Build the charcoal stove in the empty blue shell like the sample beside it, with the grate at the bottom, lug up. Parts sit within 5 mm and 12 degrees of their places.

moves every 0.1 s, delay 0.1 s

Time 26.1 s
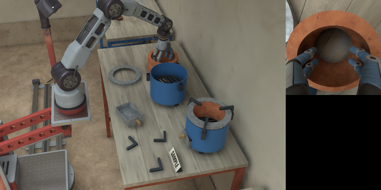C539 R527785685500600500571500570085t518449646i518551647m482551646r482449646e456678642

Rt500493500i500507500m500507500r500493500
Rt500490500i500510500m500510500r500490500
Rt500490500i500511500m500511500r500489500
Rt500493500r500491500
Ri500506499m500506500r500491499
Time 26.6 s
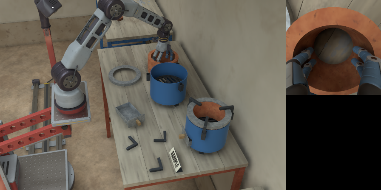C539 R527787685500600500571500570103t518440647i518559647m482559647r482442647e457678643

Rt500497500m500506499r500490498
Ri500506498m500506498r500490497
Rt500496499i500507498m500507498r500489497
Ri500508498r500489497
Rt500495498m500508498r500488496
Ri500509497m500509497r500487495
Rt500494498i500509497r500486495
Rt500493498i500510497m500510497r500485495
Rt500492498i500511497m500511497r500484495
Ri500512496m500512496
Rt500491498r500483494
Rt500487497i500516495m500516495r500479493
R499499500t500486497i500518495m500518495r500478493
Rt500486496i500519494m500519494r500477492
Ri500519493m500519494r500477491
Ri500519492m500519493r500476490
R500498500t500485495m500519492r500476489
R500492500i500520492m500520492r500475489
R499483500t501484495i500521491m500521491r500474488
